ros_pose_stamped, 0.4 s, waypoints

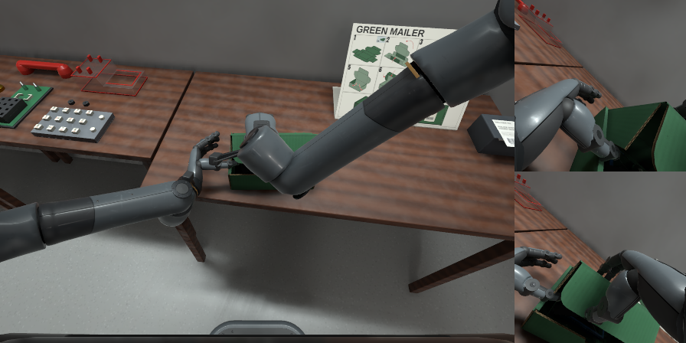R 552 5 162, 30 0 -95, 95 0 30, 63, tips 17 7 123, 27 86 125, 6 86 125, -16 87 121. L 595 93 85, 54 -82 -18, -83 -55 0, 96, tips 17 7 122, 29 -106 124, 6 -107 125, -18 -107 121. Base. Head 0 54. Camera 122 0 639, 58 0 -81, 0 -100 0
right_pose: {position: {x: 0.5520, y: 0.0052, z: 0.1618}, orientation: {x: 0.699, y: 0.698, z: 0.108, w: 0.109}}
right_gripper: {position: 0.0627}
right_thumb: {thumb_x: 0.0166, thumb_y: 0.0069, thumb_z: 0.1233}
right_index: {index_x: 0.0271, index_y: 0.0860, index_z: 0.1247}
right_middle: {middle_x: 0.0056, middle_y: 0.0860, middle_z: 0.1246}
right_ring: {ring_x: -0.0161, ring_y: 0.0867, ring_z: 0.1212}
left_pose: {position: {x: 0.5947, y: 0.0926, z: 0.0851}, orientation: {x: 0.675, y: -0.364, z: 0.566, w: 0.303}}
left_gripper: {position: 0.0960}
left_thumb: {thumb_x: 0.0172, thumb_y: 0.0075, thumb_z: 0.1223}
left_index: {index_x: 0.0290, index_y: -0.1056, index_z: 0.1236}
left_middle: {middle_x: 0.0056, middle_y: -0.1070, middle_z: 0.1246}
left_ring: {ring_x: -0.0180, ring_y: -0.1068, ring_z: 0.1210}
base: {forward: 0.0000, left: 0.0000, turn_left: 0.000}
head: {pan: 0.001, tilt: 0.949}

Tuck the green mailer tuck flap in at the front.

right_pose: {position: {x: 0.5454, y: 0.0048, z: 0.1724}, orientation: {x: 0.700, y: 0.698, z: 0.106, w: 0.110}}
right_gripper: {position: 0.0590}
right_thumb: {thumb_x: 0.0167, thumb_y: 0.0101, thumb_z: 0.1234}
right_index: {index_x: 0.0271, index_y: 0.0862, index_z: 0.1247}
right_middle: {middle_x: 0.0056, middle_y: 0.0866, middle_z: 0.1247}
right_ring: {ring_x: -0.0162, ring_y: 0.0872, ring_z: 0.1210}
left_pose: {position: {x: 0.5797, y: 0.1102, z: 0.0962}, orientation: {x: 0.674, y: -0.365, z: 0.567, w: 0.301}}
left_gripper: {position: 0.0958}
left_thumb: {thumb_x: 0.0166, thumb_y: 0.0118, thumb_z: 0.1222}
left_index: {index_x: 0.0285, index_y: -0.1051, index_z: 0.1238}
left_middle: {middle_x: 0.0056, middle_y: -0.1069, middle_z: 0.1247}
left_ring: {ring_x: -0.0183, ring_y: -0.1077, ring_z: 0.1209}
head: {pan: -0.001, tilt: 0.950}
